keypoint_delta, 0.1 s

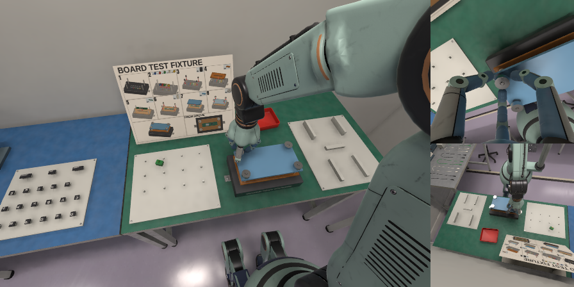R 83 527 327, 0 100 -1, 70 -1 -71, 35, tips 0 -26 146, 22 13 146, -22 13 146. Base. Head -10 56. Camera 643, 0 83 56, 100 0 0

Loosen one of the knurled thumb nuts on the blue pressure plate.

R500500500506500493494500507t500505500i496498500m504498500 B500500500
